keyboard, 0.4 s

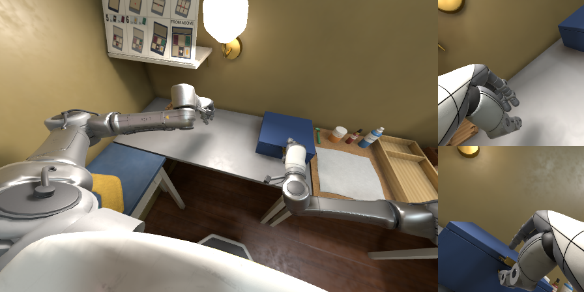R 293 504 387, 23 66 71, 21 -75 63, 26, tips 14 22 134, 16 80 135, 7 47 80, -11 44 72. L -52 471 541, 4 99 9, -39 10 -92, 17, tips 16 -34 134, 26 -67 136, 7 -67 135, -11 -43 71. Base. Camera 604, 0 78 63, 100 0 0

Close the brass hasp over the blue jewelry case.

R> f15 s32 k1 j1
